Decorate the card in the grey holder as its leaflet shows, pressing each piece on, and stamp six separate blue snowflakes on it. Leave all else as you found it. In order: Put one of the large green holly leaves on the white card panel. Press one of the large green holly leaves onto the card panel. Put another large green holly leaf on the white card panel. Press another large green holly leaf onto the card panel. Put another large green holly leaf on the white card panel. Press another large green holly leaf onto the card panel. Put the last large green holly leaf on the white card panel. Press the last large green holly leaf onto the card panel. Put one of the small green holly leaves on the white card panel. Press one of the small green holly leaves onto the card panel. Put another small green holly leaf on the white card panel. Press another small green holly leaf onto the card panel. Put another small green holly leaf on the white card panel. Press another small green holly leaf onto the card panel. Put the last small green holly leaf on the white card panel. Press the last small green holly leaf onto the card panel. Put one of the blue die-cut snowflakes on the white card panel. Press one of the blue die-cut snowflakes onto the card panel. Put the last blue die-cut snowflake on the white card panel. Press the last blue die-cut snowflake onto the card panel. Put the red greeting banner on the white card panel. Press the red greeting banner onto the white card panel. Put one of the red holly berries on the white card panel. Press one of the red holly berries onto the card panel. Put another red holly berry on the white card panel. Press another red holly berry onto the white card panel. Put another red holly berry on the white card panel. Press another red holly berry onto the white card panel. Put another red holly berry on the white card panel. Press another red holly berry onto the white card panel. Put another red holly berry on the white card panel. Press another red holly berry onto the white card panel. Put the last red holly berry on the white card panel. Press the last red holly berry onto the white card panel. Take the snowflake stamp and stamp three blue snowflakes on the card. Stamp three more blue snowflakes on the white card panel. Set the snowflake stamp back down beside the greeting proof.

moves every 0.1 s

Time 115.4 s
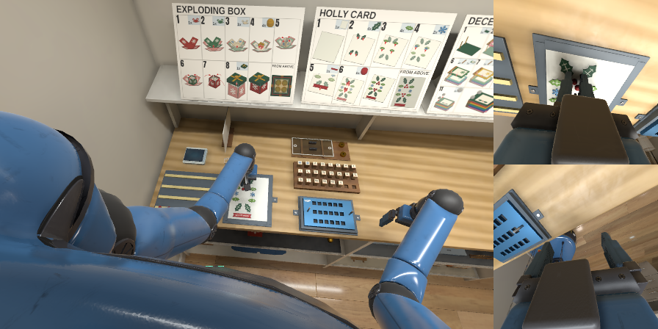C558 R632703309500600500592500462094e579644249 L498726364500600500600500492017e468646293 E523558

L493495501
L488501501
L492504501
L497506500
hold
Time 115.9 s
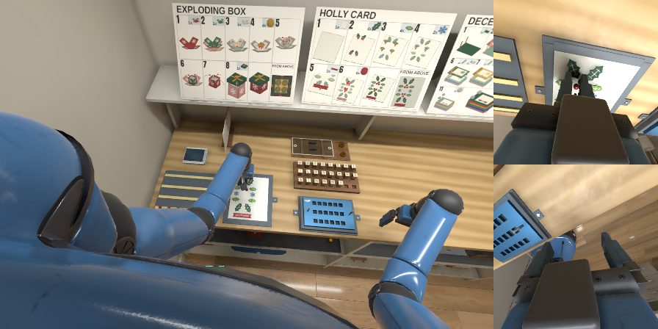C558 R632702309500600500592500462094e580644249 L495726365500600500600500492017e467646293 E523558

hold
hold
L500496500
L498489499500500500506
L488487495
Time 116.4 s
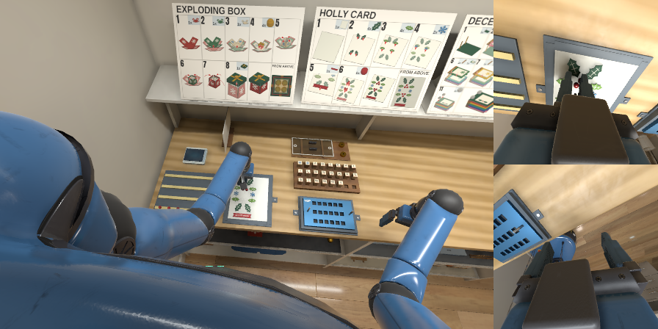C558 R632703309500600500592500462094e579644249 L494723365500600500600500492017e467646292 E523558

L475491488
L463493483
L454494481
L451496480
L451497480
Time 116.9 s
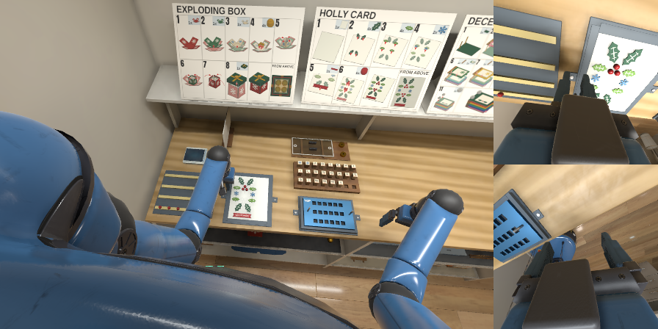C558 R632702309500600500592500462094e580644249 L474719356501600500600499492023e459651278 E523558

L452498480
L452499480
L451500479
L451501479
L451503480
